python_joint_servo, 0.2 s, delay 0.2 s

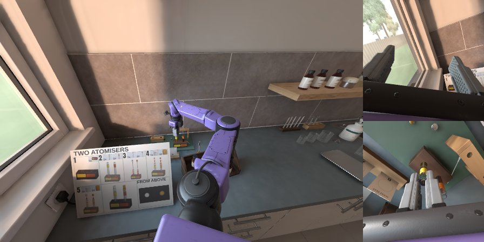R joints 77 111 98 83 62 104 -46, 281 -708 123, 1 -1 -100, -24 -97 0, 13. L joints 157 91 76 138 119 24 -29, 343 145 593, 53 -82 23, -66 -56 -50, 94. Torso joints 821. Base. Head -75 33. Camera 73 -84 648, 22 -81 -54, -96 -26 0
right.servo_j([1.339, 1.934, 1.716, 1.449, 1.090, 1.815, -0.811])
right.gripper.move(0.013)
left.servo_j([2.741, 1.594, 1.330, 2.406, 2.076, 0.420, -0.514])
left.gripper.move(0.094)
torso.move(0.821)
base.move(0.000, 0.000, 0.000)
head.move(-1.304, 0.572)

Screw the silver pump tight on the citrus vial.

right.servo_j([1.406, 1.923, 1.664, 1.437, 1.059, 1.838, 0.232])
right.gripper.move(0.000)
left.servo_j([2.740, 1.585, 1.330, 2.403, 2.069, 0.415, -0.504])
